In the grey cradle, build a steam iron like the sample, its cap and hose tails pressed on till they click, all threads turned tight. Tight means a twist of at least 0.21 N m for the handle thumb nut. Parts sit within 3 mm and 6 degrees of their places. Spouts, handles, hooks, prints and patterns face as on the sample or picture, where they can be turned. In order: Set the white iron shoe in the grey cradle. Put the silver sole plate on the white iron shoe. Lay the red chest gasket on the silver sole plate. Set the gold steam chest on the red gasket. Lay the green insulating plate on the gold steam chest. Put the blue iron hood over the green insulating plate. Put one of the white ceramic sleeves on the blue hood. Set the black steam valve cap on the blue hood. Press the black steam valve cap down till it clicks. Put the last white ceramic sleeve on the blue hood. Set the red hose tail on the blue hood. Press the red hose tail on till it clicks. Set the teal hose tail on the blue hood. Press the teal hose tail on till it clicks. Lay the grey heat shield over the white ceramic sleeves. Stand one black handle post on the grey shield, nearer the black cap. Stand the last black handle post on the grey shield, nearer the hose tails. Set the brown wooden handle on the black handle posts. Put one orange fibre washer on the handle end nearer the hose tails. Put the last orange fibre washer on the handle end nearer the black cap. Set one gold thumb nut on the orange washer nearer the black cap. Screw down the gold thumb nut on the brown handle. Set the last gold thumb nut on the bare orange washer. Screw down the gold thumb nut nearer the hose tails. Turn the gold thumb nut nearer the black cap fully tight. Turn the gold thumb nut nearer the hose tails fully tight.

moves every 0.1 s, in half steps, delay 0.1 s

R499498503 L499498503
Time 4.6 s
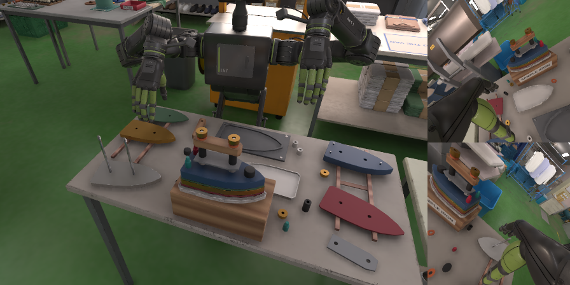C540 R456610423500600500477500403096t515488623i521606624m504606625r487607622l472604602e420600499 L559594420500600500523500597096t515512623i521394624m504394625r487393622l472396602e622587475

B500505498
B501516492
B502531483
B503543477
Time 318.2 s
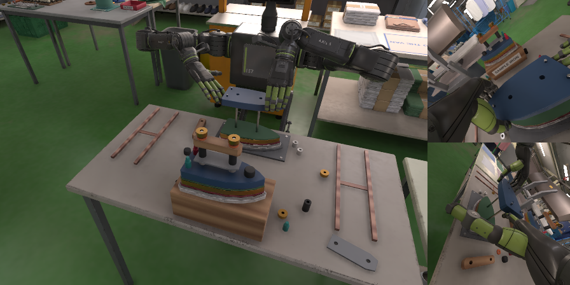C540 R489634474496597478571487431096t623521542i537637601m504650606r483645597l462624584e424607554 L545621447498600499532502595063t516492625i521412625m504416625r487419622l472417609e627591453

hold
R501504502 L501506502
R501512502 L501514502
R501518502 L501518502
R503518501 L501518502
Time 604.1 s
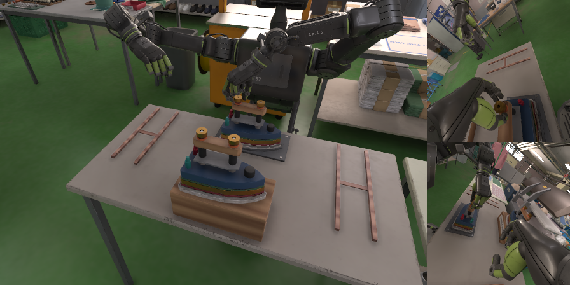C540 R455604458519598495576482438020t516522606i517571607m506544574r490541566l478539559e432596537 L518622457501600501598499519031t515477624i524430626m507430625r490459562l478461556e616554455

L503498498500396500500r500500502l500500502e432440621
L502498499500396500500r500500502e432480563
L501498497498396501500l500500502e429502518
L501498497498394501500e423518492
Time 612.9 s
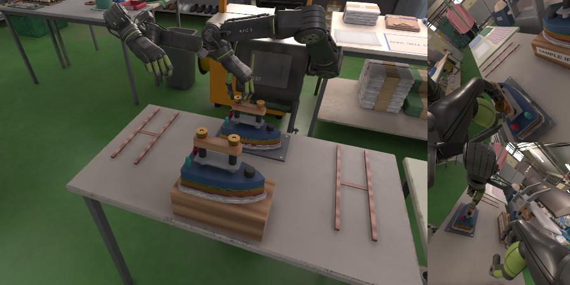C540 R455603457519598495576482438020t516522606i517571607m506544574r490541566l478539559e432595537 L518622456500600500413500549022t515473624i524436625m507435626r490460566l479460559e570564462

L501498502502514499500t501489497i498504498m499507498r500500497l500500498
L503500501500552500500t501487496i498506497m499508497
L504498502501588502500t500487496r500500497l501500497
L504498502501602502500t500487496i499507498m500508497r500500497e558482476
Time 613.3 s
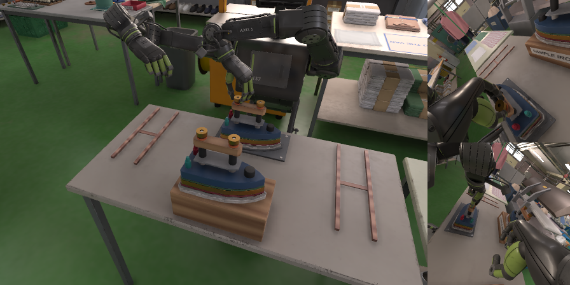C540 R455603457520598495576482438020t516522606i517571607m506544574r490541566l478539559e432595537 L518622456501600500423501563019t516471624i523436625m506436625r490460564l479460558e572563461

L503498501500604500500t499485495i499508497l501499498
L503498501500604500500t499484495i499509497m500508497r500500497l500500498
L503498501501604502500l500500498
L503498501501604502500t499484495i499508498r500499497l500500498e580522451
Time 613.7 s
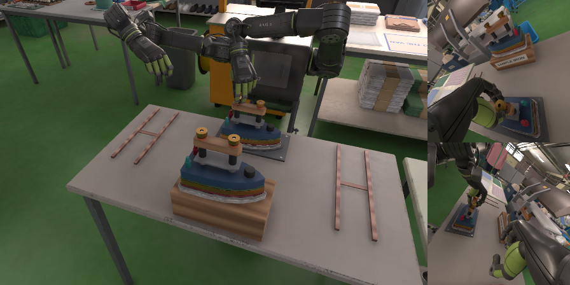C540 R455603458519598495576482438020t516522606i517571607m506544574r490541566l478539559e432595537 L518622457501600500489500599019t517470624i523437625m506436625r490460561l479460555e586561454

L501498502500604500500r500499497l500499498
L502498503500602500500
L501498502502602499500
L501498502502604499500r500499499l500499498
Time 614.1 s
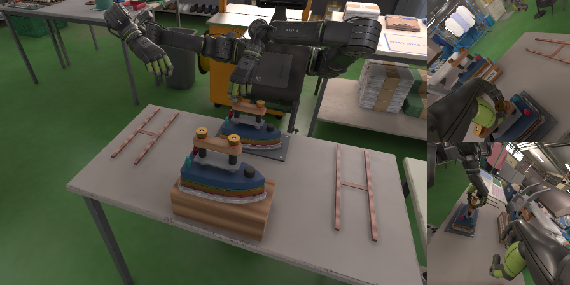C540 R455603458519598495576482438020t516522606i517571607m506544574r490541566l478539559e432595537 L518622457500600500562500579019t516470624i524437625m506436625r490459558l478459553e604569442

L502498503500604500500e547572461
L501498502500602500500
L501498502500602500500r500499499e496594465
L501498502500604500500
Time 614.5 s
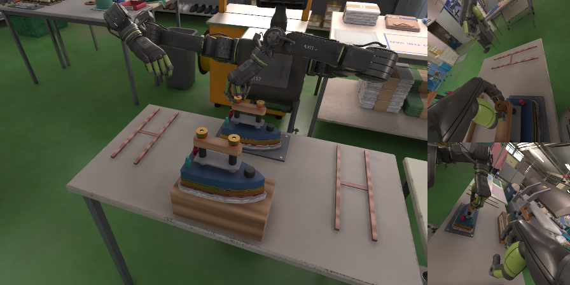C540 R455603457519598495576482438020t516522606i517571607m506544574r490541566l478539559e432595537 L518622457501600500599499514019t515471624i524438625m506436625r490459557l478458551e614584433

L501498502502604499500
L501498502502606499500
L501498502500606500500
L501498502500606500500t498482494i499506498m500507498r499499500e414514511
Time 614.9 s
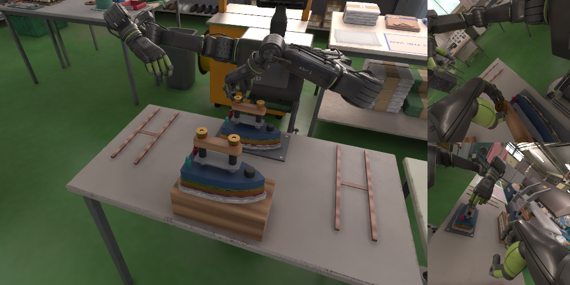C540 R455603457519598495576482438020t516522606i517571607m506544574r490541566l478539559e432595537 L518622456500600501581500442019t516471624i524438625m506437625r490458556l478458551e605601429

L501498502499606498500
L499498503499606498500e410474529
L499498503501604497500e423450538
L499498503499590498500e433442539
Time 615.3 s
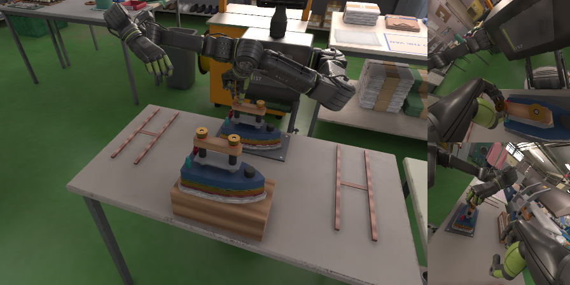C540 R455603457519598495576482438020t516522606i517571607m506544574r490541566l478539559e432595537 L518622456500600501517501401019t516471624i524438625m506437625r490457556l478458551e588602432

L499498503499576498500e447446540
L500498504499566498500e454436543
L502498503499542498500t496484495i499508498e473450532
hold
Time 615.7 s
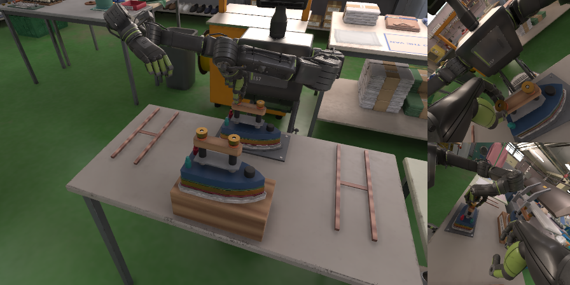C540 R455603457519598495576482438020t516522606i517571607m506544574r490541566l478539559e432595537 L518622456500600502460501409019t517471624i524437625m506436625r489457556l478458551e577590440

hold
hold
Lt498492498i499504499m500504499
L500498504496492498500t501500500i500499500m500501500
